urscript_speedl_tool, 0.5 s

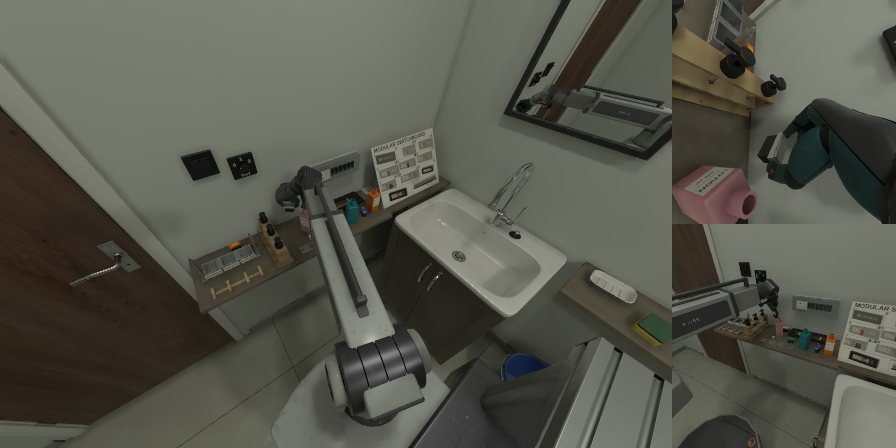R -203 634 722, 0 92 39, -100 -2 5, 19, tips 15 18 122, 15 72 123, 6 33 77, -8 29 70, -16 31 60. Base. Camera 770, 0 72 69, 100 0 0

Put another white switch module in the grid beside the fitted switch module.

speedl(in_tool([-0.021, -0.087, -0.186, -0.05, 0.60, 0.68]), a=5)
rq_move(244)
set_thumb([0.000, 0.000, 0.000])
set_index([0.000, 0.000, 0.000])
set_middle([0.000, -0.001, -0.008])
set_ring([0.000, -0.001, -0.007])
set_little([-0.001, 0.001, -0.003])
set_base([0.000, 0.000, 0.000])
